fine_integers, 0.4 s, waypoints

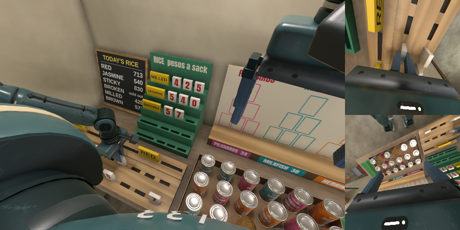R 288 3 471, 0 0 -100, 0 100 0, 110. L 268 417 72, 0 0 -100, -99 -17 0, 11. Base. Head 34 43. Camera 98 47 624, 60 41 -68, 56 -83 0
28837,297,47074,3,-31414,-5,11000,26760,41699,7162,-23976,20227,20,1109,0,0,0,5988,7492

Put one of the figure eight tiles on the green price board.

28826,283,47078,3,-31415,-7,11000,29219,41192,14951,-23990,20254,25,698,-13,5,0,5979,7481
